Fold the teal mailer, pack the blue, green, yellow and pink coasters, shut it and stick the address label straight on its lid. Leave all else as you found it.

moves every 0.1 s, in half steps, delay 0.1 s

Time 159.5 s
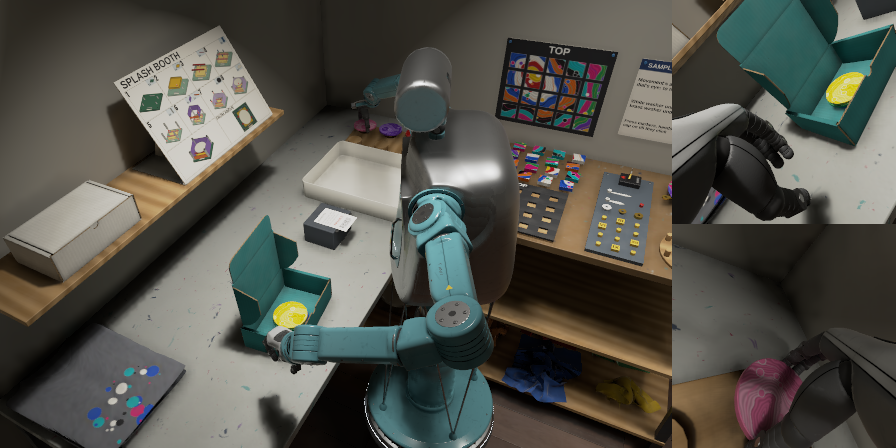C539 R514768741499600500480500598088t515496624i521598626m504599625e553690661 L458741431494600507568509428036t515479624i521428625m504428625e539670391

R500462500
R500458500
R500466500
R500482500
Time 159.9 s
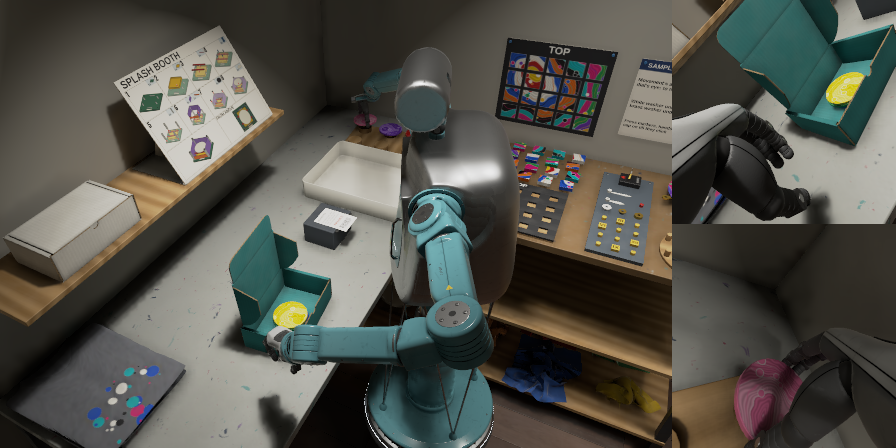C539 R514761741499600500480500598088t515496624i521598626m504598625e556685661 L458741431494600507568509428036t515479624i521428625m504428625e539670391

hold
hold
hold
R500494500 L500494500
R500480500e502486500 L500480500e500478500
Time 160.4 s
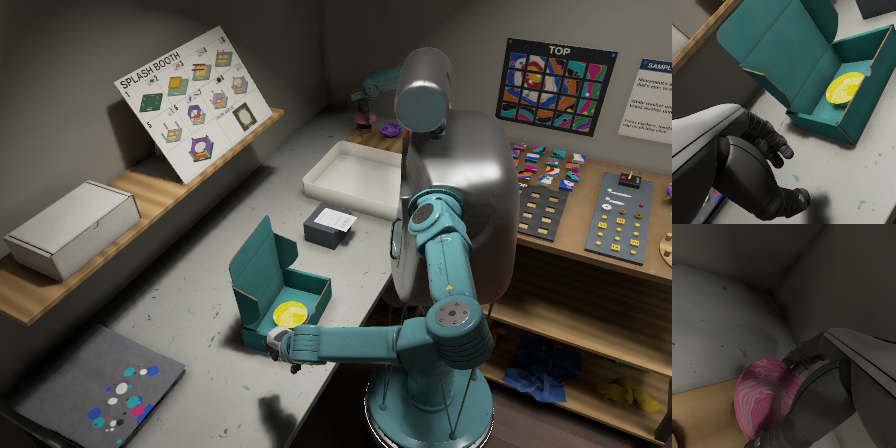C539 R514759741499600500480500598088t515496624i521598626m504598625e557684661 L458741431494600507568509428036t515479624i521428625m504428625e539670391

R500464500e506472499 L500466500e500462498
R502458500e506468499 L502458498e500456500
R500466498e504474497 L500464500e500464500
R498478500e502486498 L498480500e498474498
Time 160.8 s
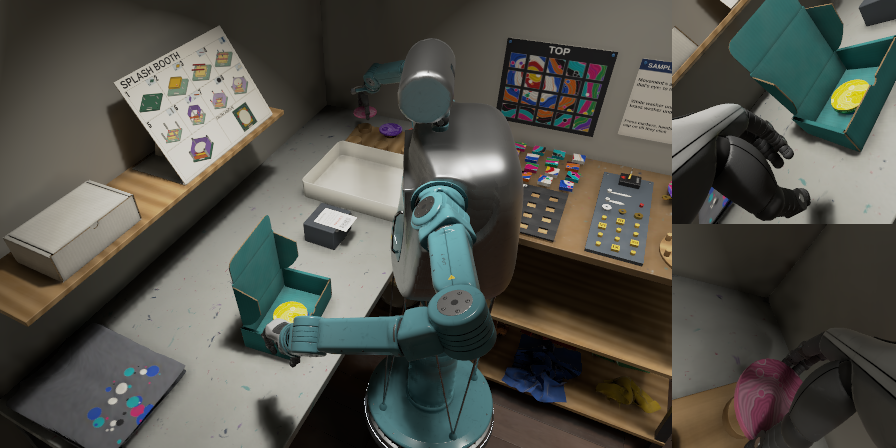C539 R514752741499600500480500598088t515496624i521598626m504598625e558679661 L458734431494600507568509428036t515479624i521428625m504428625e540663391

Re500498498
Rt500514502i499491501m501494500
hold
hold
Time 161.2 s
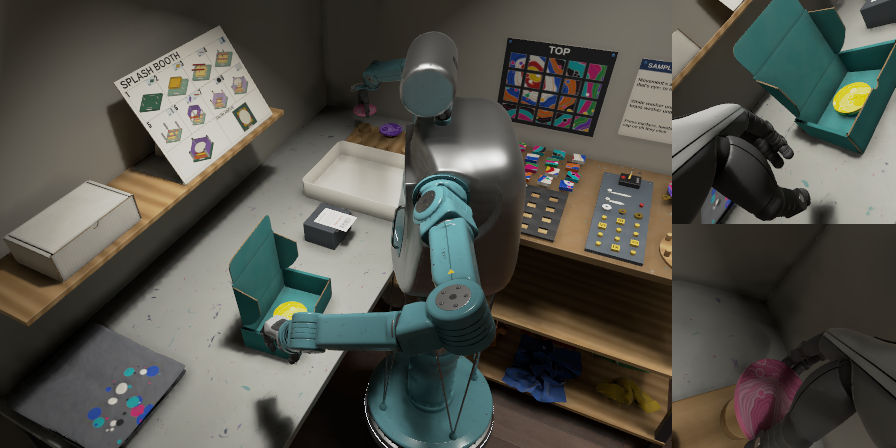C539 R514750741500600500480500598088t515495624i521598626m504598625e558678661 L458733431494600507568509428036t515479624i521428625m504428625e539660391

hold
R488496470500490500500
R473496436502480500500
R462494402500468500500
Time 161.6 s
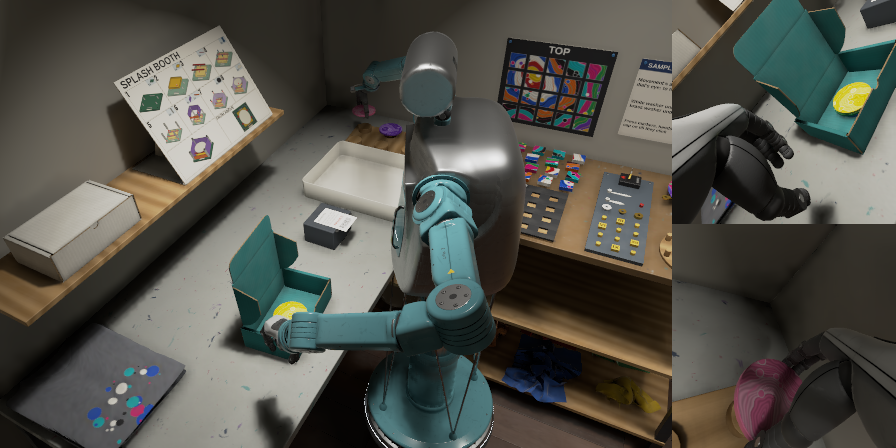C539 R512750737500600500475500597088t515495624i521598626m504598625e559675661 L458732431494600507568509428036t515479624i521428625m504428625e539660391

R453494379498460500500
R449494367498458500500
R446494364498458500500
R446494364500456500500
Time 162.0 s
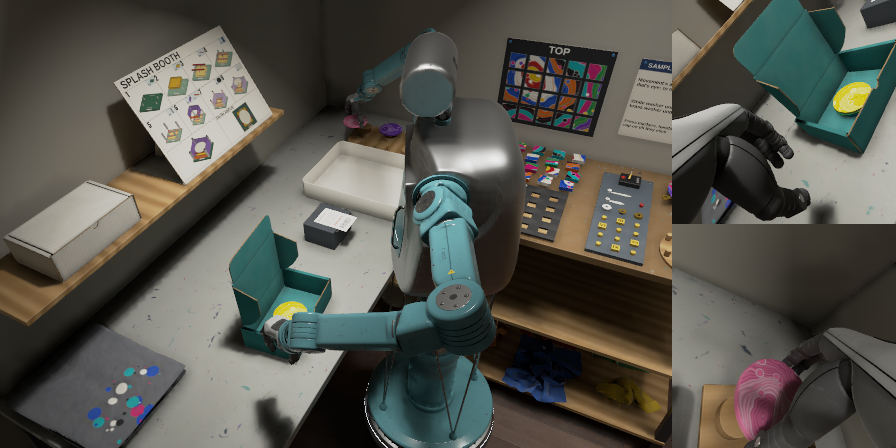C539 R502749713500600500450500587088t515495624i521598626m504598625e563658660 L458732431494600507568509428036t515479624i521428625m504428625e539660391

R447492366500456500500
R447492366498456500500
R445492368498456500500
R445492368500456500500
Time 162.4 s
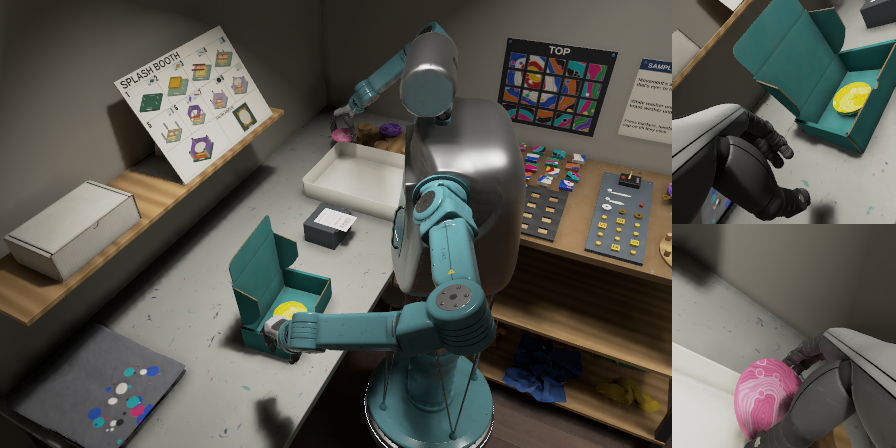C539 R491748684500600500425500567088t515495624i521598626m504598625e565654659 L458732431494600507568509428036t515479624i521428625m504428625e539660391

R447492368500456500500
R451494367498454500500
R457496366498454500500
R466498362500452500500
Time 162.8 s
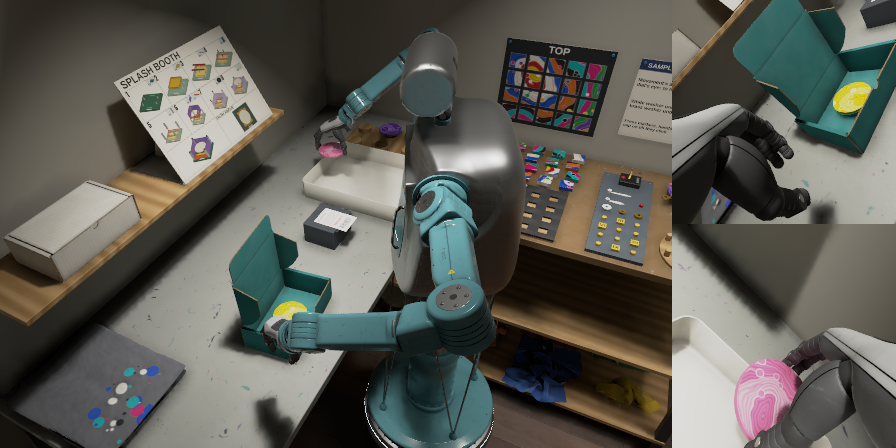C539 R480746657500600500408500539088t515495624i521598626m504598625e564658660 L458732431494600507568509428036t515479624i521428625m504428625e539660391

R474500360500452500500
R478500360498450500500
R478500360498450500500
R478500360498450500500
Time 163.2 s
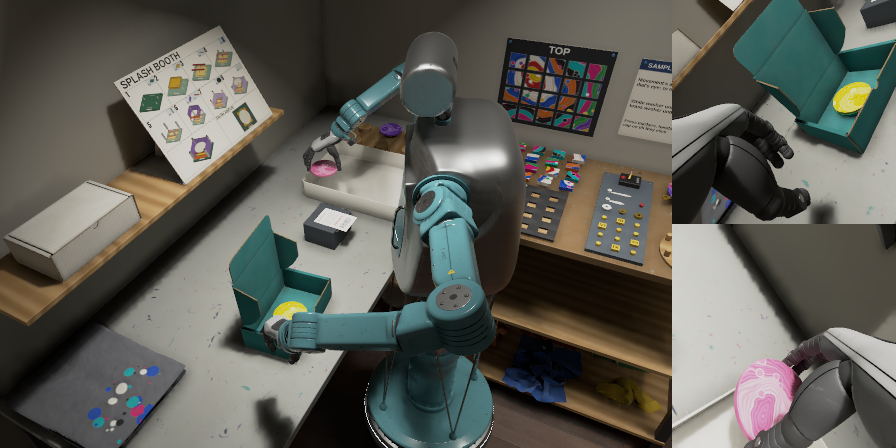C539 R474746627500600500400500505088t515495624i521598626m504598625e560672661 L458732431494600507568509428036t515479624i521428625m504428625e539660391

R478498360500450500500
R478498360500450500500
R478500360500450500500
R482500361498452500500t502515502i499492501
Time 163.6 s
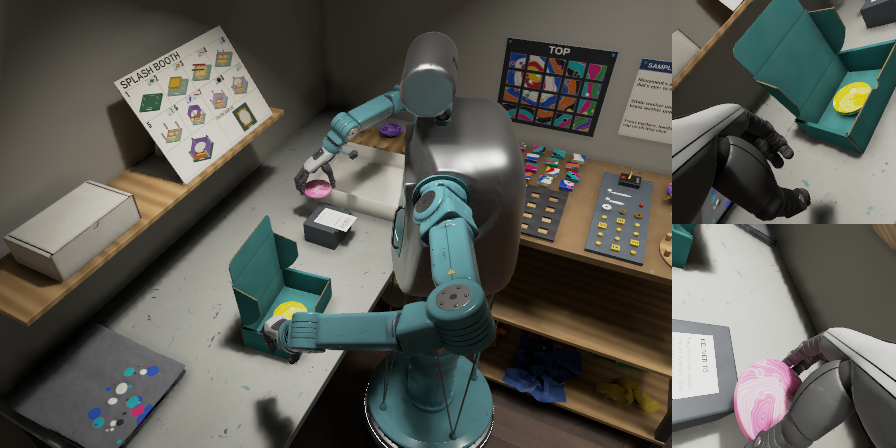C539 R470746598500600501405500469088t515495624i521598626m504598625e549695656 L458732431494600507568509428036t515479624i521428625m504428625e539660391

R491500361498454500500
R513500363500462500500
R535502367500470500500
R549502370498474500500e449546431
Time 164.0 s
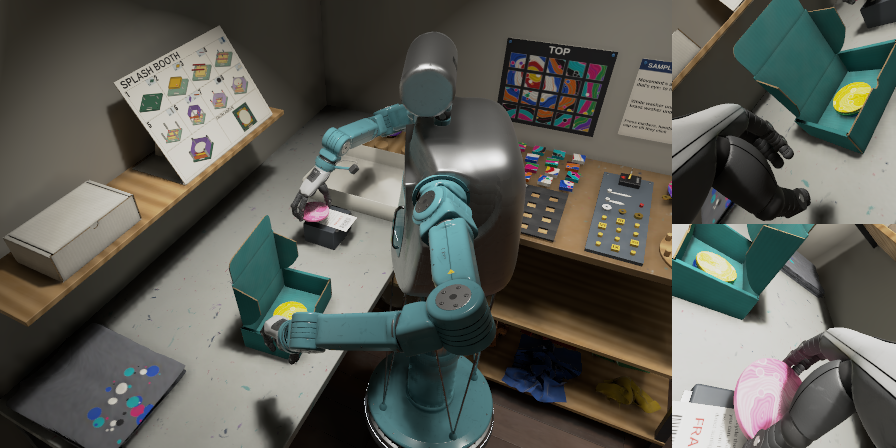C539 R470746569500600501419500442088t516495625i521598625m504598625e532711643 L458732431494600507568509428036t515479624i521428625m504428625e539660391

R556502371498476500500t499514502e452544424
R558502372500478500500
R550502372500482500500
R519502372498488500500
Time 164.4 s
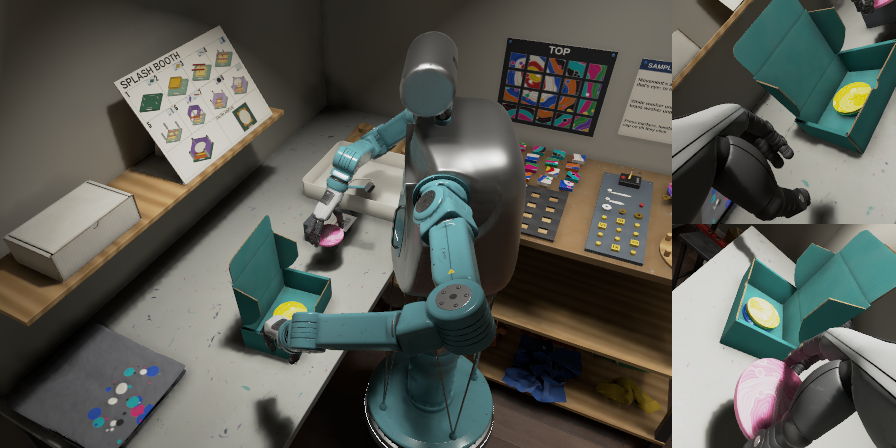C539 R481747542500600501430500429088t516495625i521598625m504598625e521721627 L458732431494600507568509428036t515479624i521428625m504428625e539660391

R487502372
R458504372 L500500500
R440504375500506500500
R425508382500514500500
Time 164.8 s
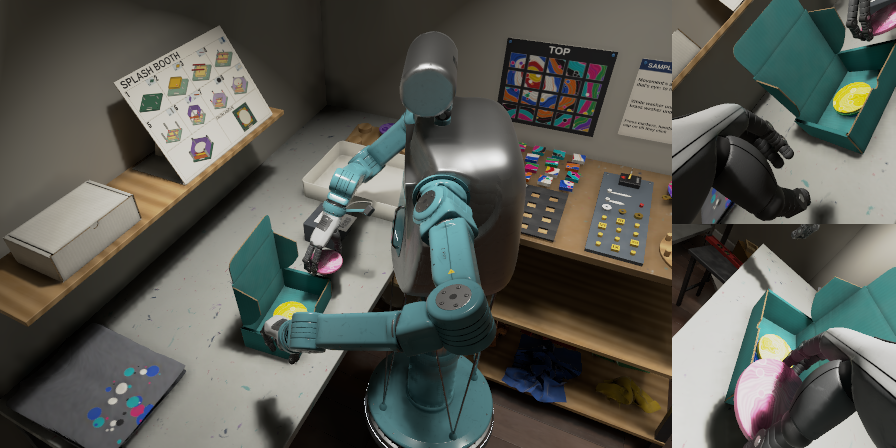C539 R477748515500600500432500426088t515495625i521598625m504598625e510726602 L458732431494600507568509428036t515479624i521428625m504428625e539660391

R415516393498520500500e458464394
R413534409498524500500e451444420
R417552431498526500500e453438438
R439568461498522502500e470456461
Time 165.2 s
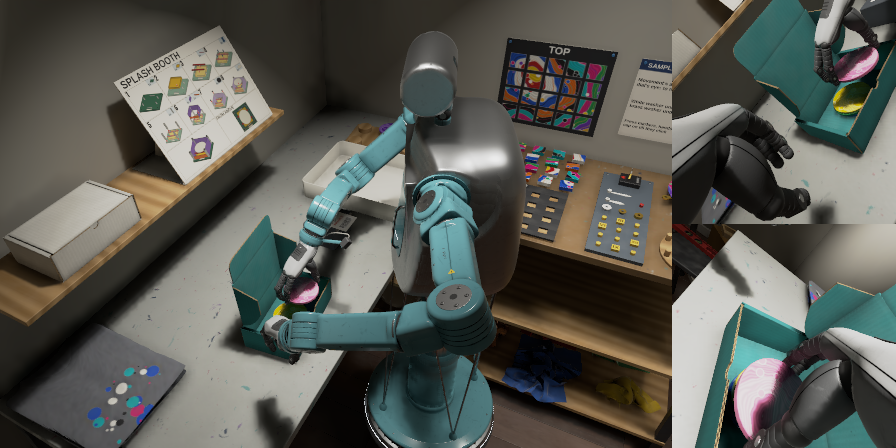C539 R460753493501600501422501437088t515495625i521598625m504598625e501719579 L458732431494600507568509428036t515479624i521428625m504428625e539660391

R465574487496514503500e486478482
R486562501496508501500e497494496
R495540503e498498500
R498520502
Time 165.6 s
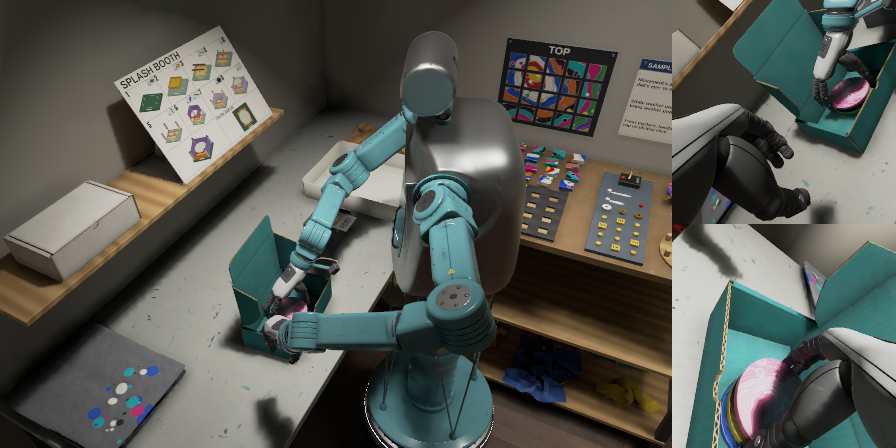C539 R454766490500600500417500444088t515495625i521598625m504598625e497712573 L458732431494600507568509428036t515479624i521428625m504428625e539660391

hold
hold
hold
Rt500507501i500496501m500497500
Rt500501500i500499500m500499500
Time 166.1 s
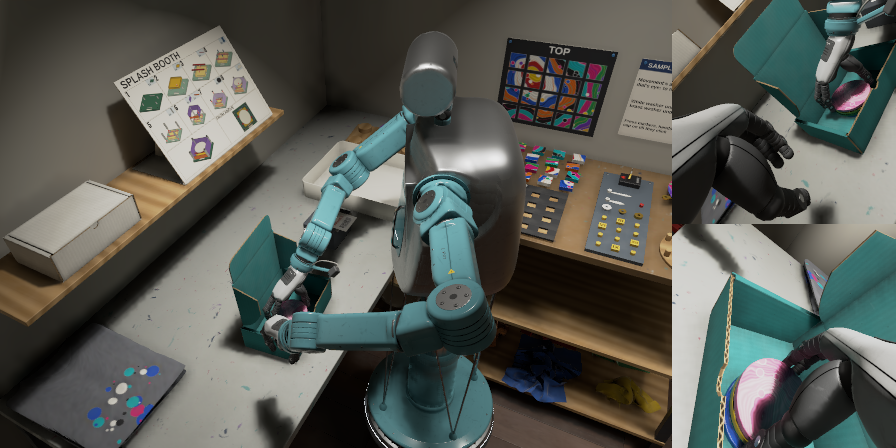C539 R454768490500600500417500444088t515495625i521598625m504598625e497712573 L458732431494600507568509428036t515479624i521428625m504428625e539660391

Rt500499500i500501500m500501500
Rt500499500i500502500m500502500
Rt500499500i500503500m500503500
Rt500498500i500503500m500503500
